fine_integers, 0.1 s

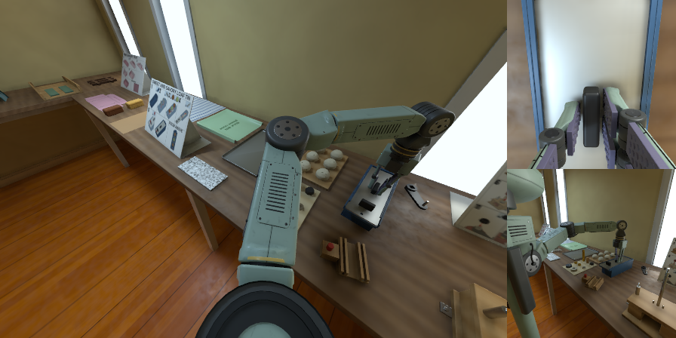R 685 -356 94, 0 0 -100, -57 -82 0, 20. Base. Camera 238 12 533, 73 10 -68, 14 -99 0
68472,-35596,9406,-29961,9365,63,1966,0,0,0

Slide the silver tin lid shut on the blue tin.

68466,-35581,9385,-29953,9361,102,2641,5,6,1
